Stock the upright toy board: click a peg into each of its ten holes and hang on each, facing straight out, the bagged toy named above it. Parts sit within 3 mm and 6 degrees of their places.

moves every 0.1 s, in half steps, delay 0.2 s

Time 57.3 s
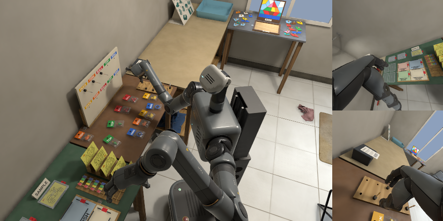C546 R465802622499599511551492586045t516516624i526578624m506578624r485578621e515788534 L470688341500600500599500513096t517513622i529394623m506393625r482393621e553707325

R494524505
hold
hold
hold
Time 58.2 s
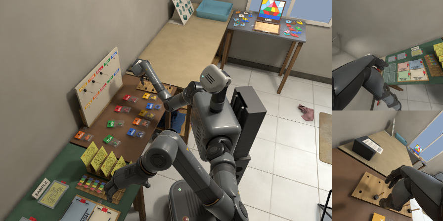C546 R465809625502600505550495586045t516516624i526578624m506578624r485578621e514785537 L470688342500600499599500513096t517513622i529394623m506393625r482393621e553707325

R500538500t500506500i500496500m500495500r500494500
R500552500
R500556500t500505500i500496500m500495500r501494500
R500548500t500504500i500496500m500495500r501494500
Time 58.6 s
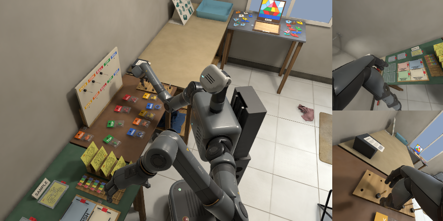C546 R465814625502600505550495586038t516520624i526576624m506574624r485574621e514786536 L470688342500600500599501513096t517513622i529394623m506393625r482393621e553707325

R501534502t500504500m500495500r501494500
R501522502t500504500i500497500m500495500r501494500
R500512500t500504500i500497500m500495500r501494500
Rt500504500i500497500m500495500r501494500
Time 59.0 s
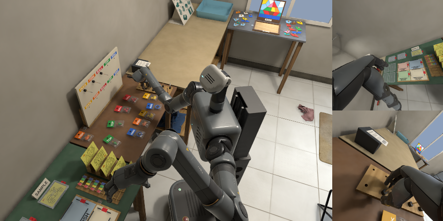C546 R465823625502600505550495586029t516525624i526571624m506568624r486567621e515787535 L470688342500600500599500513096t517513622i529394623m506393625r482393621e553707325

Rt500504500i500497501m500495500r501494500
Rt500504500i500497501m500495500r501494499
Rt500504500i500496500m500495500r501494499
Rt500505500i499494500m500495500r501494500
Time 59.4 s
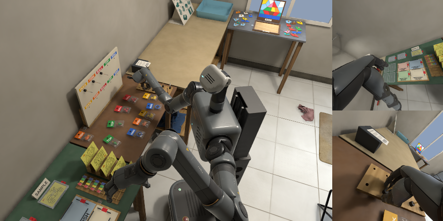C546 R465824625502600505550495586020t517529624i525568625m506562625r486560621e515787535 L470688342500600500599500513096t517513622i529394623m506393625r482393621e553707325

Rt500505500i499494500m500495500
Rt500505500i500495500m500497500r500496500
Rt500499500i499494500m500500499
Ri499494499
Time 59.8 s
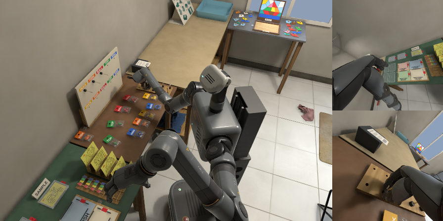C546 R465824625502600505550495586010t517534624i525562625m506558625r487553621e515787535 L470688342500600499599501513096t517513622i529394623m506393625r482393621e553707325

R500502500t500505499i500498499m500497499r500501500
Rt501511497i500498498m500496499
Rt501512497i500498499
R500498500t501512497i500495499m500496499
